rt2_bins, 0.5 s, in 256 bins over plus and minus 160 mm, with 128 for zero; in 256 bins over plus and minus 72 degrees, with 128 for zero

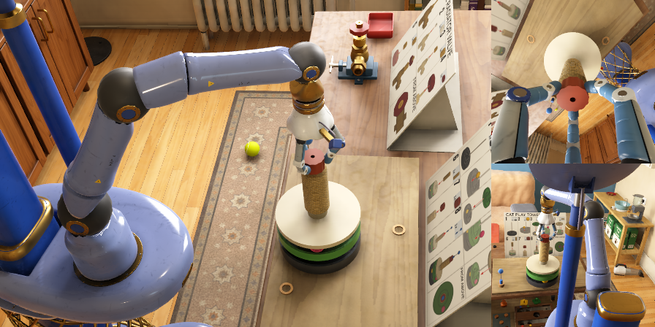R 470 222 293, -1 0 -100, -95 -31 1, 41, tips 0 -28 145, 24 14 146, -25 15 145. Base. Camera 796 -711 1311, -32 62 -71, 93 33 -13

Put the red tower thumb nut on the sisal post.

0 129 128 129 128 128 128 209 128 128 128 128 128 128 128 128 128 128 128 128
